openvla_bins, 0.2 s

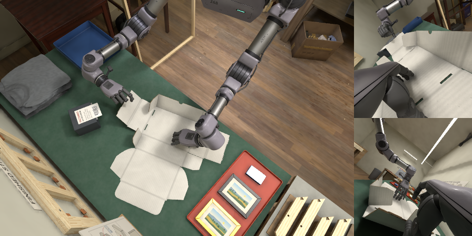R -236 -77 1071, 47 69 55, 64 17 -75, 33, tips 16 14 111, 24 79 112, 5 44 74, -11 40 66, -27 37 60. L 50 112 1091, -5 44 90, 89 43 -16, 96, tips 16 8 123, 26 -106 124, 5 -106 125, -16 -106 122, -40 -102 103. Base. Camera 1047, 3 -43 -90

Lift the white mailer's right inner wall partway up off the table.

151 130 115 126 124 111 82 128 128 128 128 128 128 128 128 128 128 128 128 128 128 128 128 128 128 128 128 128 255 127 128 129 128 128 128 128 128 128 128 128 128 128 128 128 128 128 128
